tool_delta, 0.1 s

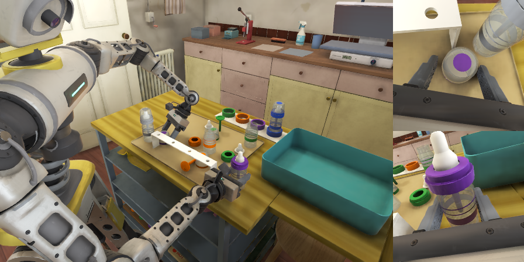R 133 549 614, 67 19 72, 73 0 -68, 50. L -147 581 886, -57 76 -30, -47 0 88, 68. Base. Camera 603, -1 53 85, 100 2 0

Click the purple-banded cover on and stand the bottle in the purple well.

R499500501500500500490 L500500500500500500483 B500500500
